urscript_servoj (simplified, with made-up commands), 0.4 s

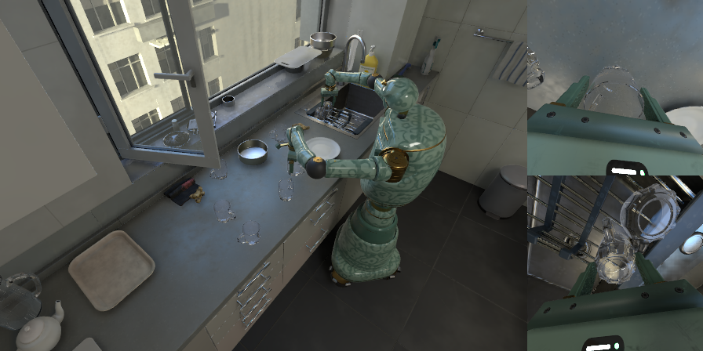R joints 96 68 -101 59 -114 97 -154, 473 -601 38, -1 0 -100, 91 42 -1, 68. L joints 97 26 -97 87 122 -101 97, 517 112 62, 1 0 -100, 8 -100 0, 88. Torso joints 358. Base. Camera 225 1237 1137, 27 -65 -71, -93 -36 -3
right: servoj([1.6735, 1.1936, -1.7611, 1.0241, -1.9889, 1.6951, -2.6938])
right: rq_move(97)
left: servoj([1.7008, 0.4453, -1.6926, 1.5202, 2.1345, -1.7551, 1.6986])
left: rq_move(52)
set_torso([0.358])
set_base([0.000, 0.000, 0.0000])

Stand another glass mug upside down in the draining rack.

right: servoj([1.6538, 1.1827, -1.7574, 1.0037, -1.9769, 1.6758, -2.6957])
right: rq_move(120)
left: servoj([1.6998, 0.4485, -1.6935, 1.5256, 2.1321, -1.7532, 1.6999])
left: rq_move(100)
set_base([0.000, 0.000, 0.0001])
